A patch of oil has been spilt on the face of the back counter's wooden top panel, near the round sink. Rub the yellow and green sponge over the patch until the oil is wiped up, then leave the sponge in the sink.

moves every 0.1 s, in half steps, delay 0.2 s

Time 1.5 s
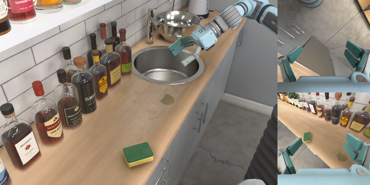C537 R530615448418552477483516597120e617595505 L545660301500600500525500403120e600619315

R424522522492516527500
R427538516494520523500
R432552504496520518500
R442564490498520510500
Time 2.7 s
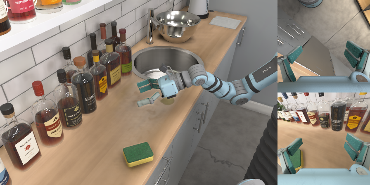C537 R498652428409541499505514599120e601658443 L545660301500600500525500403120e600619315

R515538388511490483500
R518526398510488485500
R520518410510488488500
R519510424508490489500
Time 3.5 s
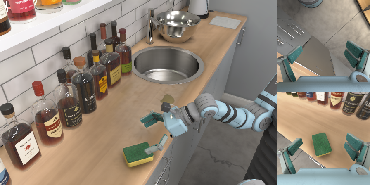C537 R503662393418557496496500600120e603655411 L545660301500600500525500403120e600619315

hold
hold
R496510500500500500494
R490524498500498500483
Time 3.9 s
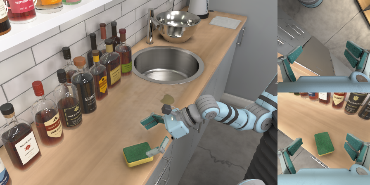C537 R504662391418557496494500600120e603655409 L545660301500600500525500403120e600619315

R483538498
R478550498500498500491
R480550497
R487542498
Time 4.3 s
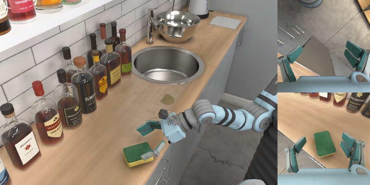C537 R500670391418557495494500600100e602655411 L545660301500600500525500403120e600619315

R493528499
R496516500
hold
hold
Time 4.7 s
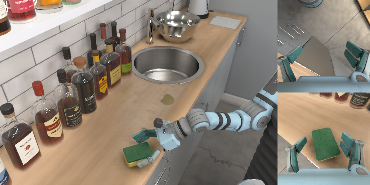C537 R498676391418557495493500600100e601655412 L545660301500600500525500403120e600619315

hold
R500500500500500500460
R500500500500500500460
R500500500500500500460
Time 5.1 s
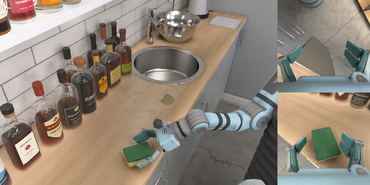C537 R498677391418557495493500600100e601655412 L545660301500600500525500403120e600619315

R500500500500500500460
hold
hold
R500504500500500500495
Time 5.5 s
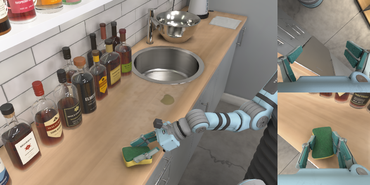C537 R498676391418557495493500600047e601655412 L545660301500600500525500403120e600619315

hold
hold
R503496505
R505486513
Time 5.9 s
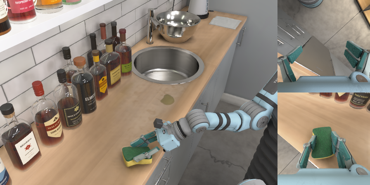C537 R498676391418557495493500600044e601655412 L545660301500600500525500403120e600619315

R511474528499502498496
R519466544500506500509
R528470565500510500500
R532480582500516500500
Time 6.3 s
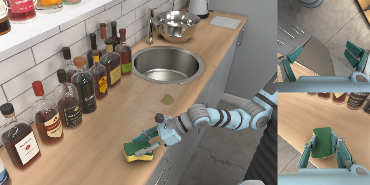C537 R500672395418557495494500600042e602656414 L545660301500600500525500403120e600619315

R537486596500522500500
R538490602500524500500
R539494604502524499500
R540496605502526499500
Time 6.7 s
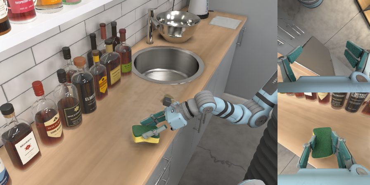C537 R508668415418557506508501600045e607662425 L545660301500600500525500403120e600619315

R542498605502526499500
R542500605502524499500
R542504605502524499500
R541510603502524499500
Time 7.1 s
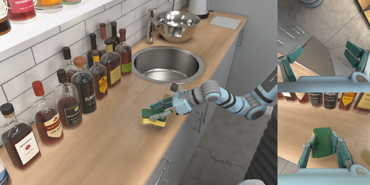C537 R516667434420557518522501598045e611665436 L545660301500600500525500403120e600619315

R540512601502522499500
R539510595502520499500
R529506571502516499500
R517504545502512499500
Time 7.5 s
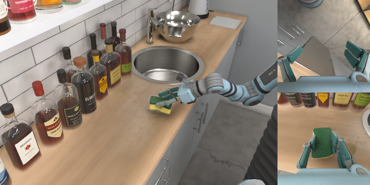C537 R526669457424557531538501593045e619663462 L545660301500600500525500403120e600619315

R509502522
R505500509
R501500502
hold
